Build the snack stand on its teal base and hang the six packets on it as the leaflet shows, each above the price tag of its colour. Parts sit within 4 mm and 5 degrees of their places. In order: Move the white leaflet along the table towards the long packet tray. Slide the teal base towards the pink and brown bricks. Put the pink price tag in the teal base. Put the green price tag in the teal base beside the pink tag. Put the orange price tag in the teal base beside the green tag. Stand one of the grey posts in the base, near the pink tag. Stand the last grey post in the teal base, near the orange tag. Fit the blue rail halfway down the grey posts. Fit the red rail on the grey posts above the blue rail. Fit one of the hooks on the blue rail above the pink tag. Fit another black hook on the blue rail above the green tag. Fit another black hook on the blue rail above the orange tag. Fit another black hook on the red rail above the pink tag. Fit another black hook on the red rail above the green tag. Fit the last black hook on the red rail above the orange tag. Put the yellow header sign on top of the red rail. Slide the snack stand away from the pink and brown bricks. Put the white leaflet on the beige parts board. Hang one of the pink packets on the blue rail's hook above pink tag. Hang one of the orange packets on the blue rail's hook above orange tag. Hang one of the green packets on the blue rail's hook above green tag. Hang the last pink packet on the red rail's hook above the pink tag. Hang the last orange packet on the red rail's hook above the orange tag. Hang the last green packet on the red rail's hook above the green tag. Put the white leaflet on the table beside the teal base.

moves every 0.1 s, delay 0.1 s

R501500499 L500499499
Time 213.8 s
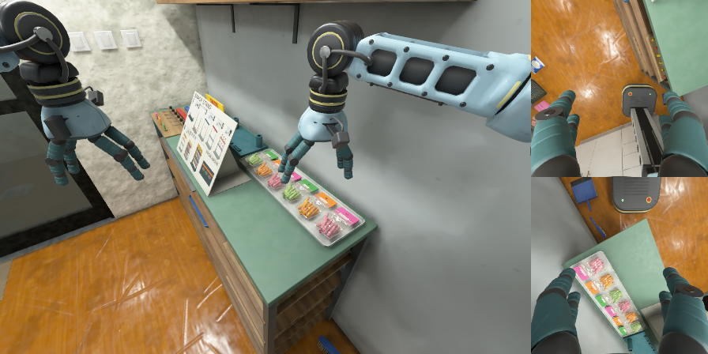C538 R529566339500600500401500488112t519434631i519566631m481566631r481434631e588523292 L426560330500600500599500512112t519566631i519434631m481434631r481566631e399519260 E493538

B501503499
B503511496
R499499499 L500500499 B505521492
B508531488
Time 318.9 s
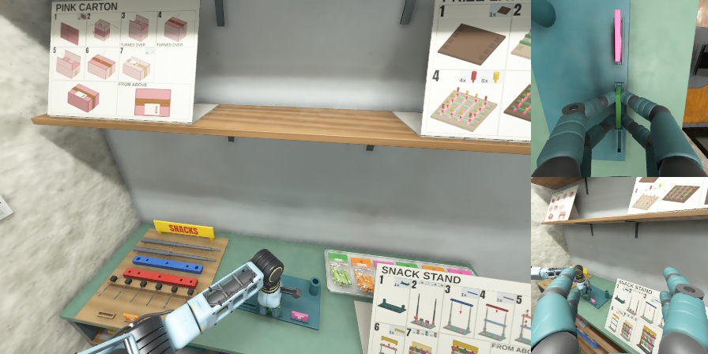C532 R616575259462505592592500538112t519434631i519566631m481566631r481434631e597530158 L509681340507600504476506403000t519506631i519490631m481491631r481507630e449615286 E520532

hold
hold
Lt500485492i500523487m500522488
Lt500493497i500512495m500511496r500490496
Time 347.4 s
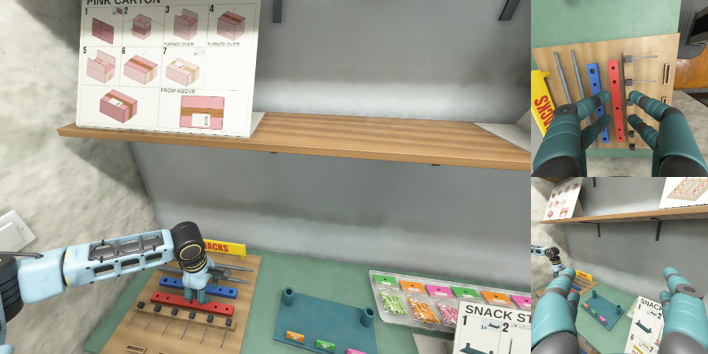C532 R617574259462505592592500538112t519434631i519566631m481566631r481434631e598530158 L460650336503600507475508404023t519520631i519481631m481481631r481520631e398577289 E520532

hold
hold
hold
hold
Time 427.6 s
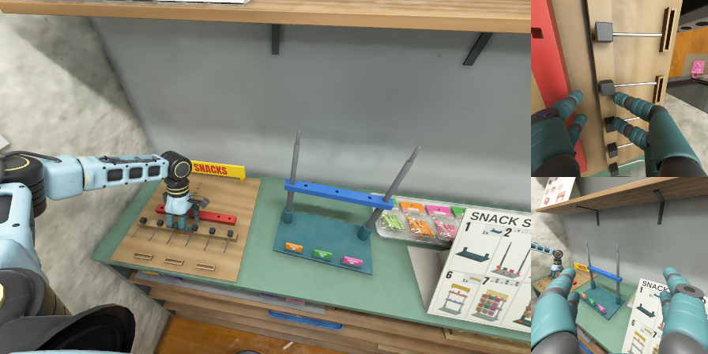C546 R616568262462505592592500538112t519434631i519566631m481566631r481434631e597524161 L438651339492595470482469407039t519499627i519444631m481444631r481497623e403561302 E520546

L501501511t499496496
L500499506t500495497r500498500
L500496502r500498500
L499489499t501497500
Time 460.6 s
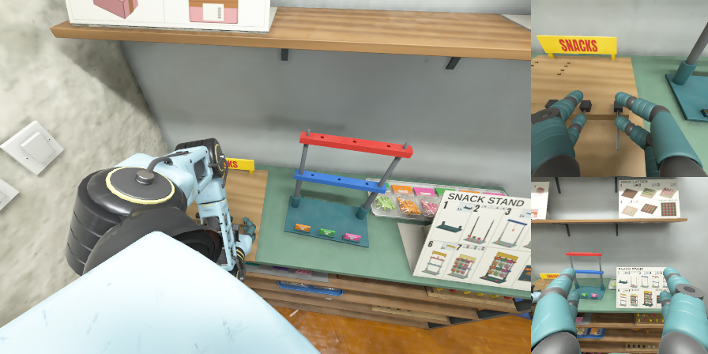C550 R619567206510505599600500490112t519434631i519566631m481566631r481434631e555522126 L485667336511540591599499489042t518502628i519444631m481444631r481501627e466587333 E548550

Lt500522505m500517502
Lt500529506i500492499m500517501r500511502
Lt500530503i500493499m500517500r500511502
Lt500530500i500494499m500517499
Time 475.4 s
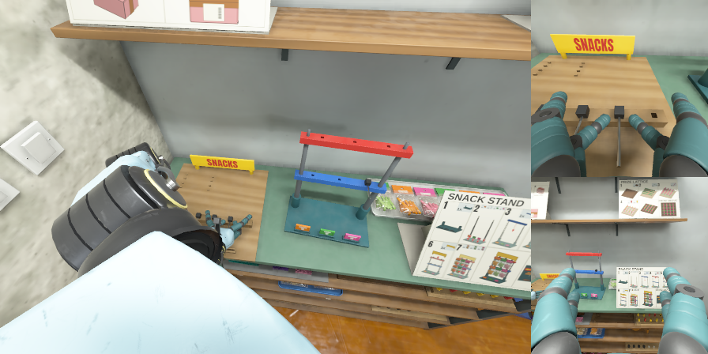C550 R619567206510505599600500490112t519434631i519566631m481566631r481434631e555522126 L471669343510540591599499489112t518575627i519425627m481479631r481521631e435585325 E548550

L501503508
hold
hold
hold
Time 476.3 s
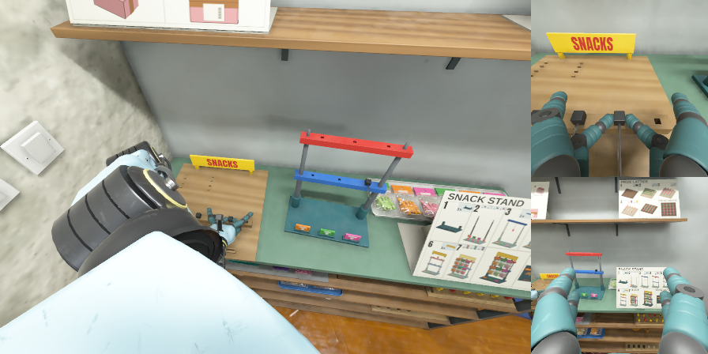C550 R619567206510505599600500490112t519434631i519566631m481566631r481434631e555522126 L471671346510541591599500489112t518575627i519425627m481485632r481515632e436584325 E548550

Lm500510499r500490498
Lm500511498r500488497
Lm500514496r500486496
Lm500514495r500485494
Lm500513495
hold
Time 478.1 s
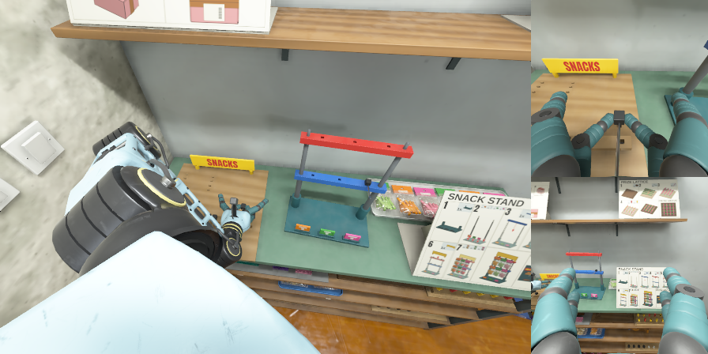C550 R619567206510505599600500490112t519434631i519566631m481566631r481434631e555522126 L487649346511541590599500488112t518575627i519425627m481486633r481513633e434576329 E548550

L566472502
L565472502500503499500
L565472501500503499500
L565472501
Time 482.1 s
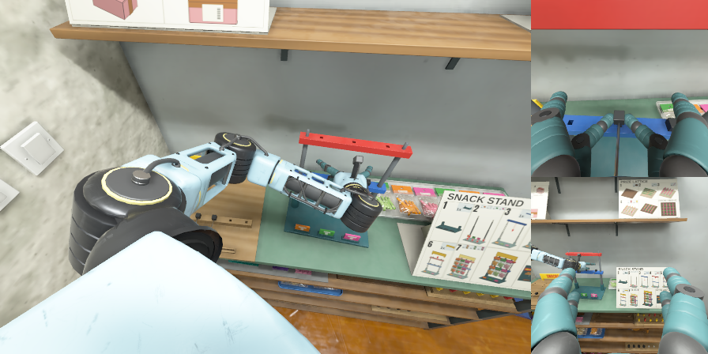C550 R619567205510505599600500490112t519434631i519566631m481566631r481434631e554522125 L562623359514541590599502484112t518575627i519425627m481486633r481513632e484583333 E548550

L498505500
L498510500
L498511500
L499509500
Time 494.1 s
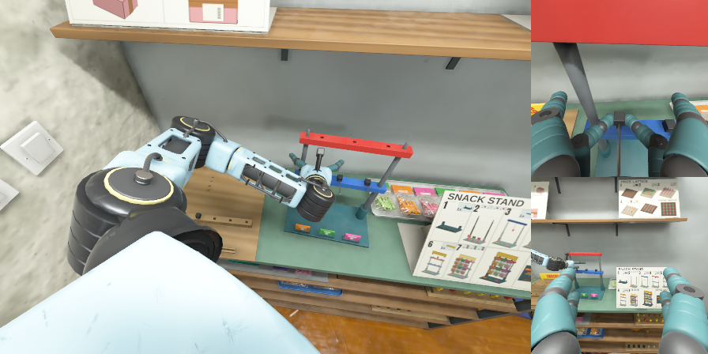C550 R619567206510505599600500490112t519434631i519566631m481566631r481434631e555522125 L541622364519540589598498480112t518575627i519425627m481486632r481513632e461577338 E548550

L499503500
L499502500
hold
hold
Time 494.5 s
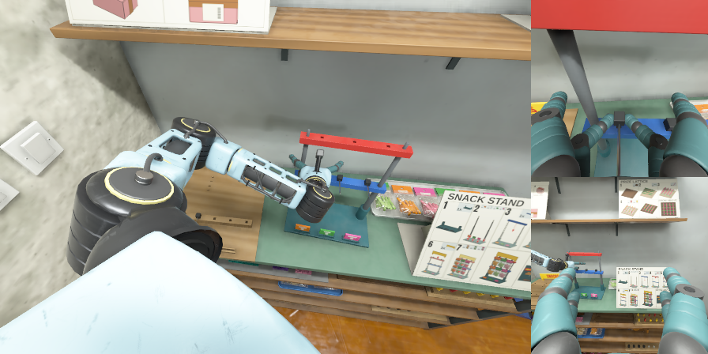C550 R619567206510505599600500490112t519434631i519566631m481566631r481434631e555522125 L541623364520540589598498480112t518575627i519425627m481486632r481513632e461578338 E548550

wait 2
L499505499
L499510499
L499512499
L498509499
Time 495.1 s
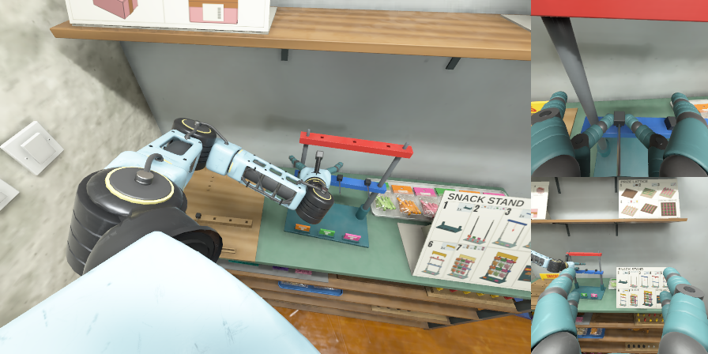C550 R619567206510505599600500490112t519434631i519566631m481566631r481434631e555522125 L541625364519540589598498480112t518575627i519425627m481486632r481513632e462578338 E548550

L498505500
hold
hold
hold
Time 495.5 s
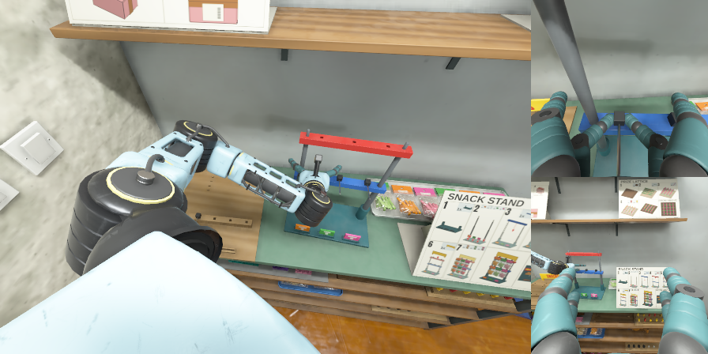C550 R619567205510505599600500490112t519434631i519566631m481566631r481434631e555522125 L541627364520540589598498479112t518575627i519425627m481486632r481513632e462579337 E548550

Lm500491500r500509500
hold
Lm500492499r500508499
Lm500494500r500506500
Lm500499500r500501500
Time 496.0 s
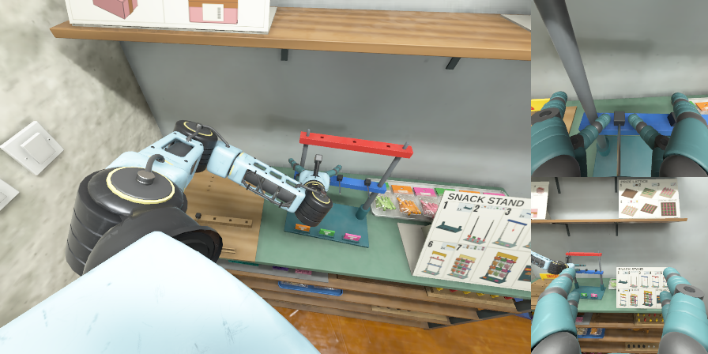C550 R619567206510505599600500490112t519434631i519566631m481566631r481434631e555522125 L541627364520540589598498479112t518575627i519425627m481479632r481521632e462579337 E548550

Lm500500499r500500499
hold
hold
Lm500501500
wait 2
L497496491
L494492482
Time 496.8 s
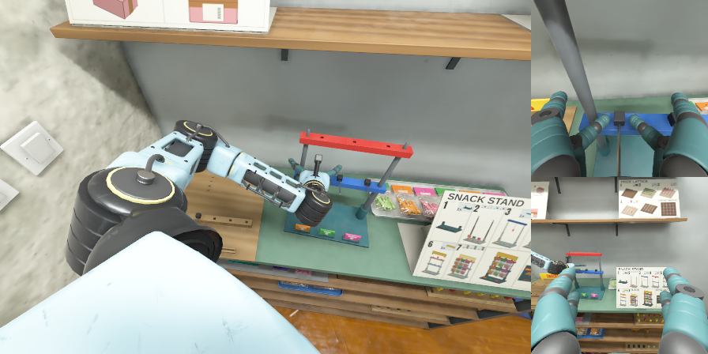C550 R619567206510505599600500490112t519434631i519566631m481566631r481434631e555522125 L541627364520540589598498479112t518575627i519425627m481479631r481521631e462579337 E548550

L489487470
L482485462
L465490463500499500500
L447499470500498500500
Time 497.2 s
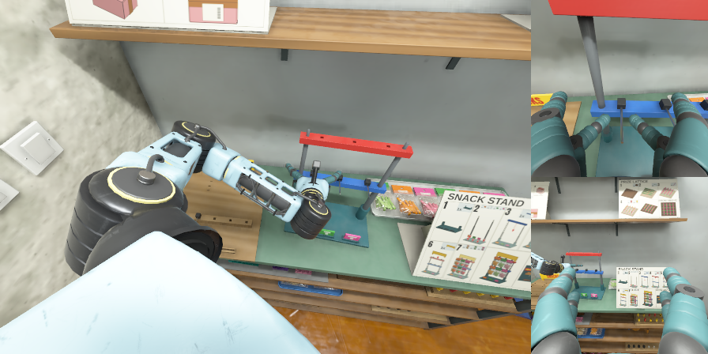C550 R619567205510505599600500490112t519434631i519566631m481566631r481434631e555522125 L537623353520541589598498479112t518575627i519425627m481479631r481521631e461579337 E548550

L433508480501497501500
L427513487501497501500
L425517491500497501500
L425518492500497501500
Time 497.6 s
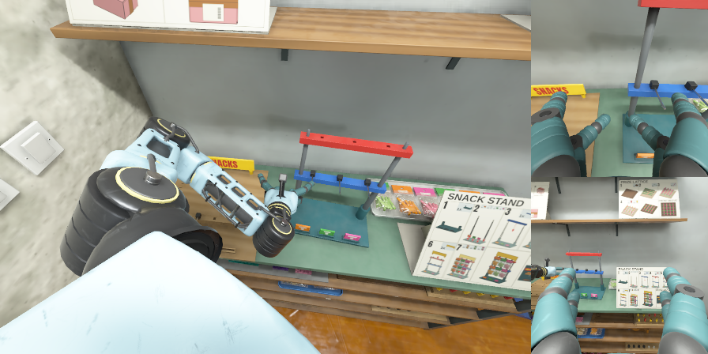C550 R619567206510505599600500490112t519434631i519566631m481566631r481434631e555522125 L514625345518540590598498481112t518575627i519425627m481479631r481521631e447576335 E548550

L426521491500497501500
L427525491500497501500
L429529492500497501500
L431532492500497501500
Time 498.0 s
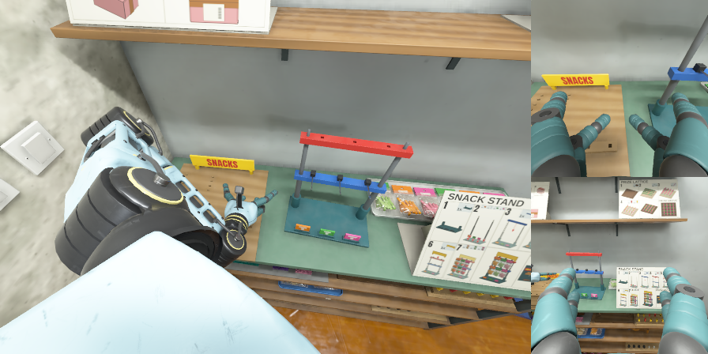C550 R619567206510505599600500490112t519434631i519566631m481566631r481434631e555522126 L488634342515540590599499484112t518575627i519425627m481479631r481521631e431568331 E548550

L433535493500497501500
L434538493500497501500
L435539493500497501500
L436539493e503515497
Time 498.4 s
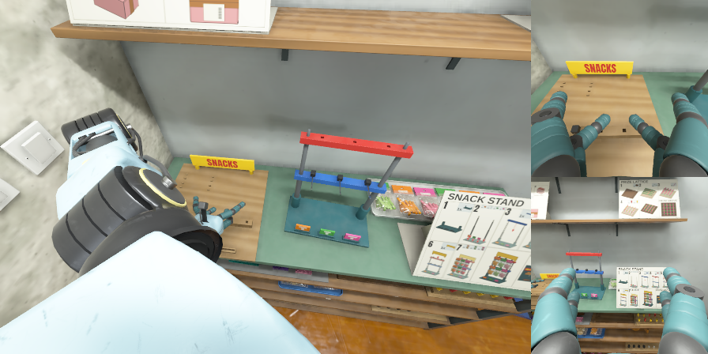C550 R619567206510505599600500490112t519434631i519566631m481566631r481434631e555522126 L464647339512540591599499487112t518575627i519425627m481479631r481521631e426566327 E548550

L440539495500498501500e505519497
L448539499500498501500
L465535506499497501500
L482529511
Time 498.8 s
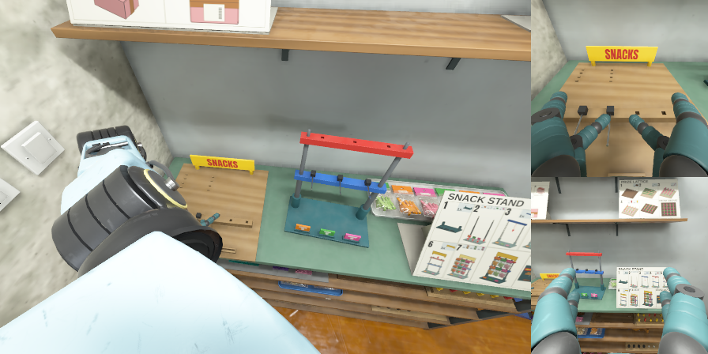C550 R619567206510505599600500490112t519434631i519566631m481566631r481434631e555522126 L443661338511539591599499488112t518575627i519425627m481479631r481521631e427573326 E548550

L495518510
hold
hold
hold
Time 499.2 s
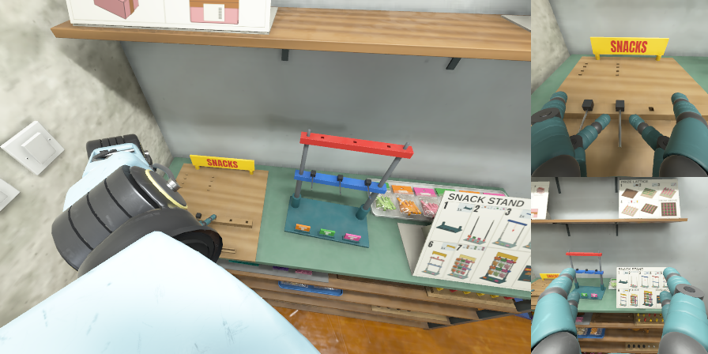C550 R619567206510505599600500490112t519434631i519566631m481566631r481434631e555522125 L440667341509540591599500490112t518575627i519425627m481479631r481521631e429577325 E548550

L500500500
hold
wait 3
L501501501
hold
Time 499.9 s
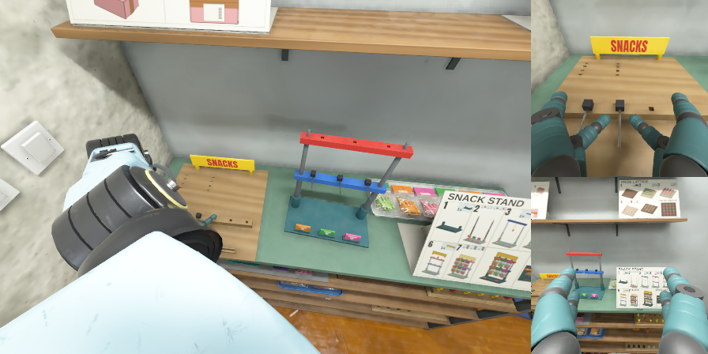C550 R619567206510505599600500490112t519434631i519566631m481566631r481434631e555522126 L440667341509540591600500490112t518575627i519425627m481479631r481521631e429577325 E548550

hold
hold
L501502505
L502504510
L502506515500501500500
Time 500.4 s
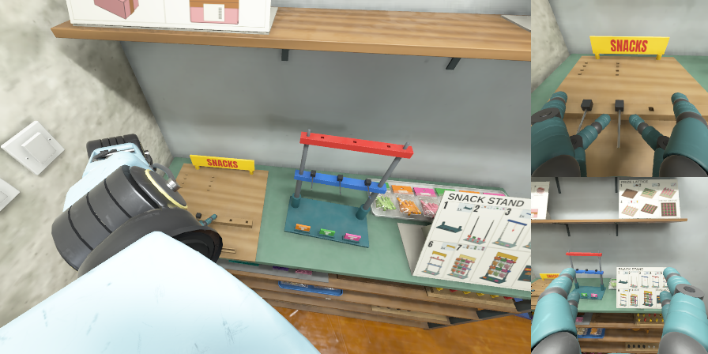C550 R619567206510505599600500490112t519434631i519566631m481566631r481434631e555522126 L440668342509540591600500490112t518575627i519425627m481479631r481521631e429577325 E548550

L502506516
L501506515
L501505513
L501503508
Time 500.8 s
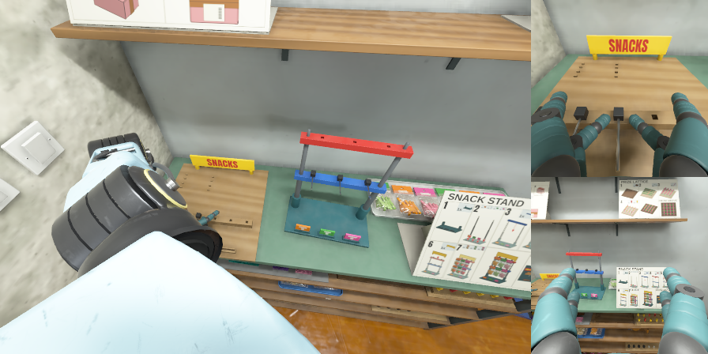C550 R619567206510505599600500490112t519434631i519566631m481566631r481434631e555522125 L441670347510540591599500489112t518575627i519425627m481479631r481521631e430577326 E548550

hold
L500500501
hold
hold
Lm500509500r500492501
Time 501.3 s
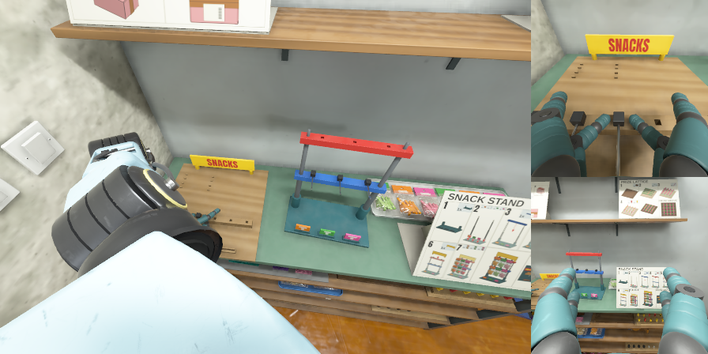C550 R619567206510505599600500490112t519434631i519566631m481566631r481434631e555522126 L441671349510540591599500489112t518575627i519425627m481479631r481521631e430577326 E548550

hold
Lm500509500r500492501
Lr500494500
Lm500506499r500492499
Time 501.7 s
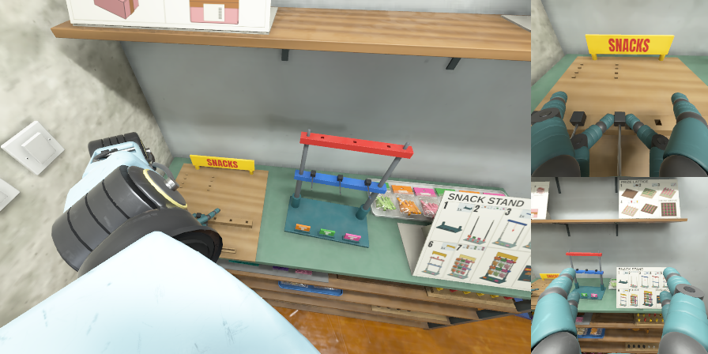C550 R619567206510505599600500490112t519434631i519566631m481566631r481434631e555522126 L441671349510540591599500489112t518575627i519425627m481486632r481515632e430577326 E548550

Lm500509498r500489497
Lm500512497r500486495
Lm500514495r500485494
Lm500515494r500485494
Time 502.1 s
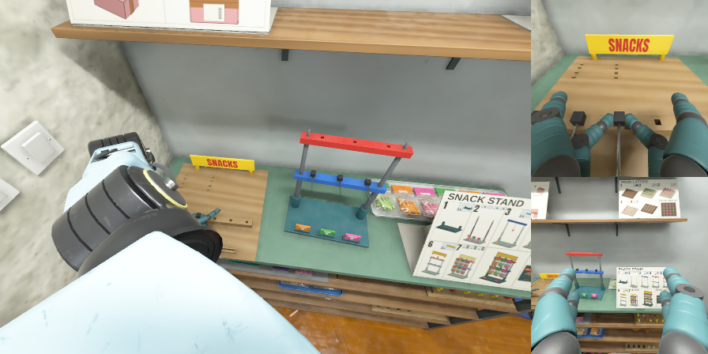C550 R619567206510505599600500490112t519434631i519566631m481566631r481434631e555522126 L441671349510540591599500489112t518575627i519425627m481486633r481514633e430577326 E548550

hold
hold
hold
Le505502503
hold
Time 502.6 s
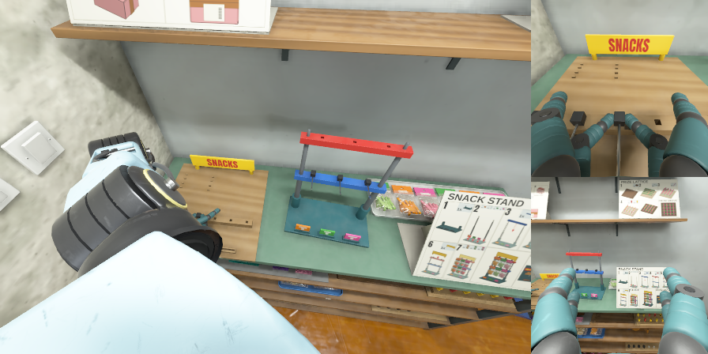C550 R619567206510505599600500490112t519434631i519566631m481566631r481434631e555522126 L441671349510540591599500489112t518575627i519425627m481487633r481514632e430577326 E548550

L500497500
L500491500
L500485500
L500481500
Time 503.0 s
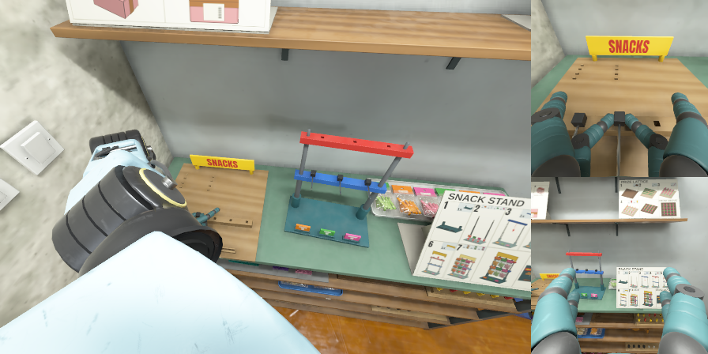C550 R619567206510505599600500490112t519434631i519566631m481566631r481434631e555522125 L441668349510540591599500489112t518575627i519425627m481487633r481514632e431576327 E548550

L503474500
L508465499
L521459499
L538459498501502499500
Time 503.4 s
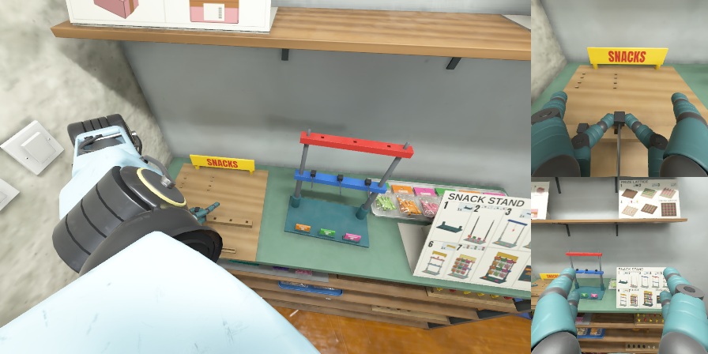C550 R619567206510505599600500490112t519434631i519566631m481566631r481434631e555522125 L443658349509541591599500490112t518575627i519425627m481487633r481514632e426568327 E548550

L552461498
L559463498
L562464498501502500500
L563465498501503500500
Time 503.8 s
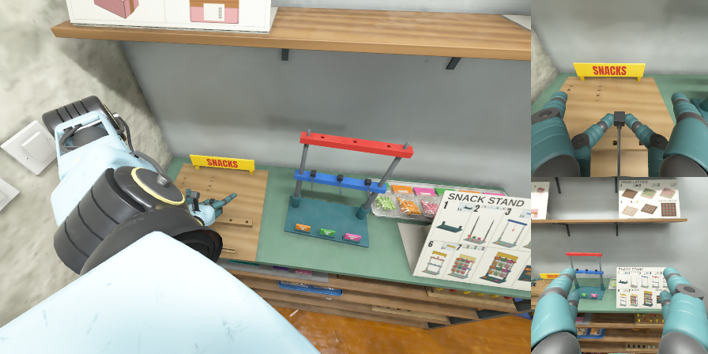C550 R619567206510505599600500490112t519434631i519566631m481566631r481434631e555522126 L461644348510541591599500489112t518575627i519425627m481487633r481514632e423559327 E548550

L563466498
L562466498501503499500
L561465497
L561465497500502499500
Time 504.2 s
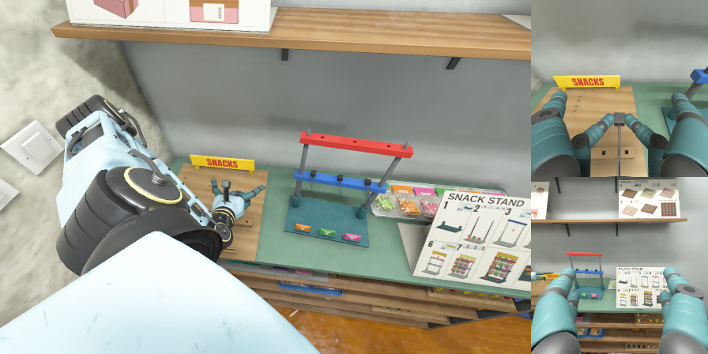C550 R619567206510505599600500490112t519434631i519566631m481566631r481434631e555522126 L484632348513540591599500486112t518575627i519425627m481487633r481513632e426561329 E548550

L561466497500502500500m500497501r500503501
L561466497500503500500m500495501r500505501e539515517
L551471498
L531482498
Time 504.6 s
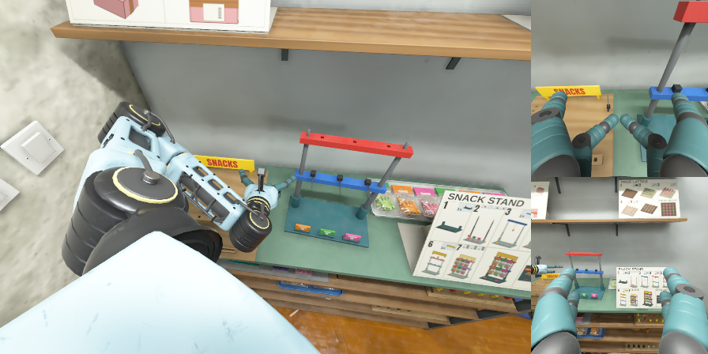C550 R619567206510505599600500490112t519434631i519566631m481566631r481434631e555522126 L506619347515541590599500484112t518575627i519425627m481491631r481509631e437567334 E548550

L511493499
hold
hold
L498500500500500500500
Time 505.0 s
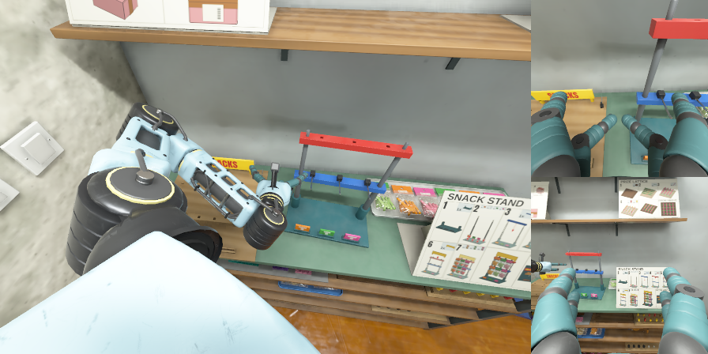C550 R619567206510505599600500490112t519434631i519566631m481566631r481434631e555522125 L512617347516540590599500483112t518575627i519425627m481489631r481511631e443569336 E548550

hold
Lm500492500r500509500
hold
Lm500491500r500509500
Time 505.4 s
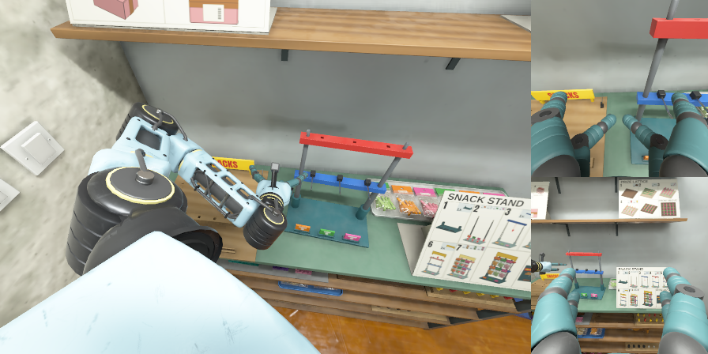C550 R619567206510505599600500490112t519434631i519566631m481566631r481434631e555522125 L512617347515541590599500483112t518575627i519425627m481486631r481514631e443569336 E548550

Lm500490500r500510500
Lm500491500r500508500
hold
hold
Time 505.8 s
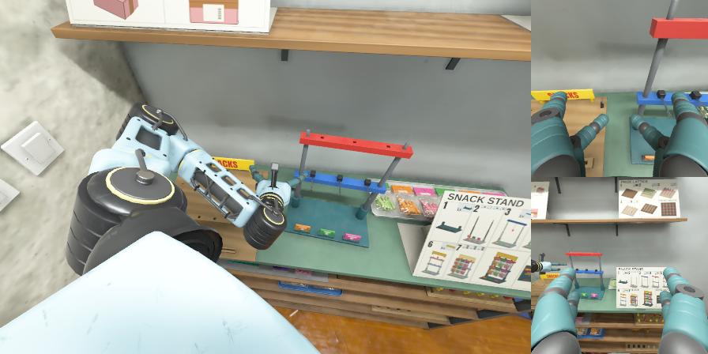C550 R619567206510505599600500490112t519434631i519566631m481566631r481434631e555522125 L512617347515541590599500483112t518575627i519425627m481476631r481525631e443569337 E548550

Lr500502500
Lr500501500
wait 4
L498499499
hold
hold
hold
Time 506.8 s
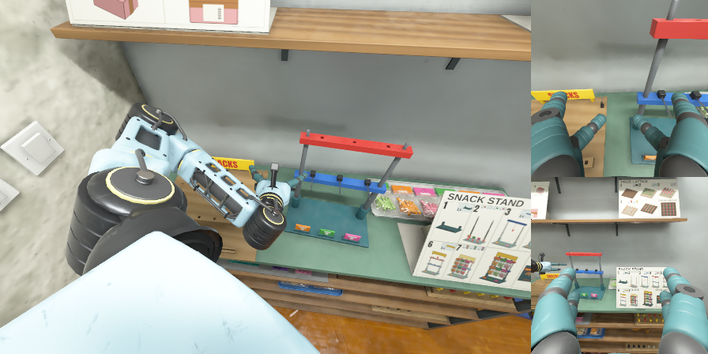C550 R619567206510505599600500490112t519434631i519566631m481566631r481434631e555522125 L511616347515541590599500483112t518575627i519425627m481473631r481527631e442569336 E548550

hold
R499504500e500505500 L499505500e500505500
R499512500e500512500 L499512500e500513500
R499521500e500521500 L499521500e500521500
R499526500e500525500 L500526500e501525500
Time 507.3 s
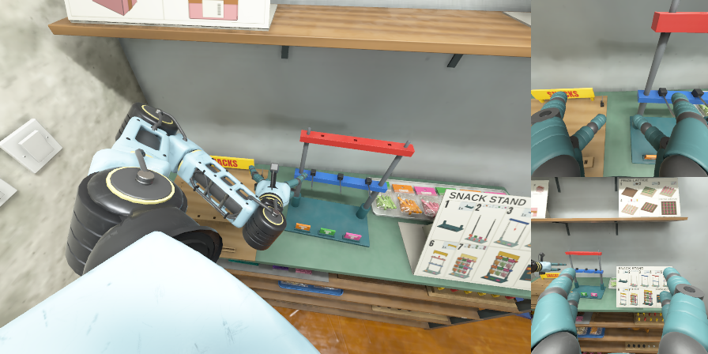C550 R619567206510505599600500490112t519434631i519566631m481566631r481434631e555522126 L511617347515541590599500483112t518575627i519425627m481473631r481527631e443568336 E548550

R499526500e500526500 L500527500e501526500
R499522500e499523500 L499522500e500523500
R499513499e499515500 L499513500e499515500
hold
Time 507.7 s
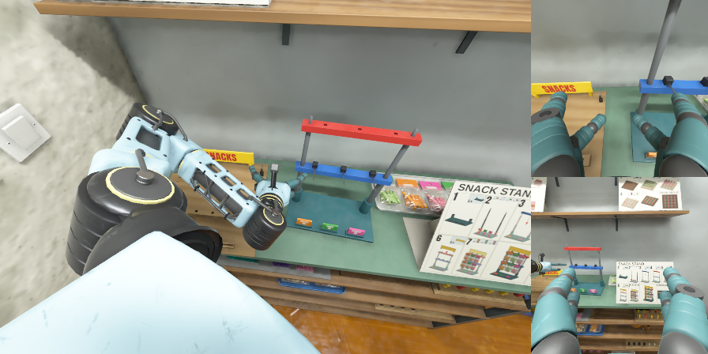C550 R619567206510505599600500490112t519434631i519566631m481566631r481434631e555522125 L511617347515541590599500483112t518575627i519425627m481473631r481527631e443568336 E548550

L499501499
R499500500
hold
hold
L498503502499495495500
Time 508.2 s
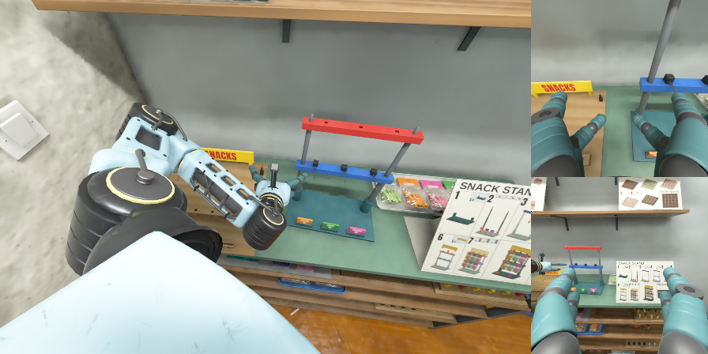C550 R619567206510505599600500490112t519434631i519566631m481566631r481434631e555523125 L511617346515541590599500483112t518575627i519425627m481473631r481527631e443569336 E548550

L497505504499490490500
L495509506498484484500
L494511507498480479500
L493513508497477476500
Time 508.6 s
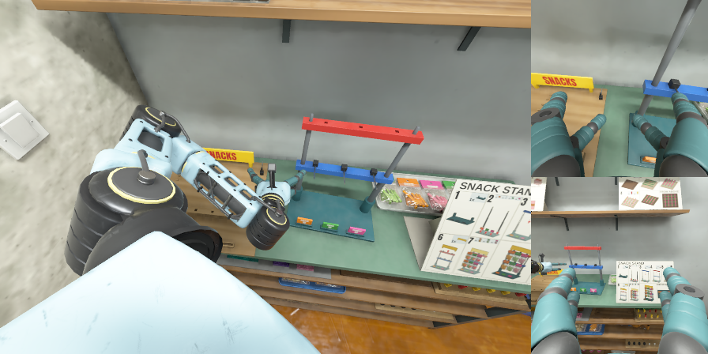C550 R619567206510505599600500490112t519434631i519566631m481566631r481434631e555523125 L510618348510540591599490494112t518575627i519425627m481473631r481527631e444571336 E548550

L493513509497476475500
L493514509497475475500
L493514509497475475500
L493513509497475475500
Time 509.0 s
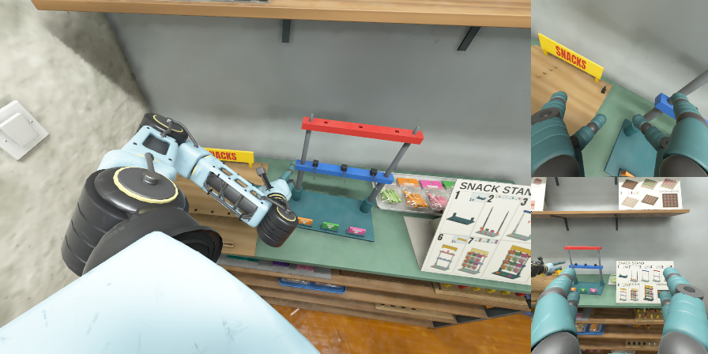C550 R619567206510505599600500490112t519434631i519566631m481566631r481434631e555522125 L508623351496542590589460523112t518575627i519425627m481473631r481527631e447575336 E548550

L493513509497475475500
L492513509497476475500
L492513509497476475500
L492513510497476475500
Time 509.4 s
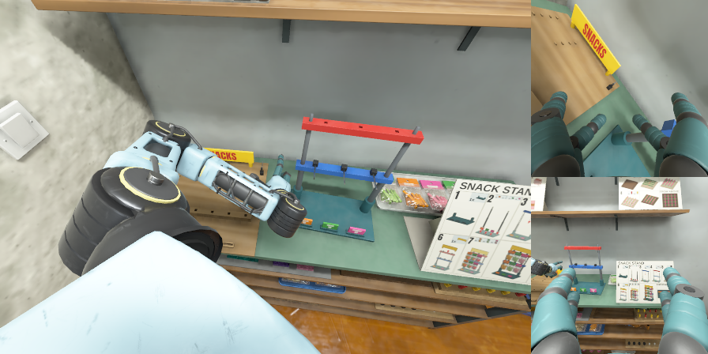C550 R619567206510505599600500490112t519434631i519566631m481566631r481434631e555522125 L505628354482549585561437549112t518575627i519425627m481473631r481527631e448578335 E548550

L493513509497475475500
L493512509498475475500
L493511508499475475500
L492511507500474476500
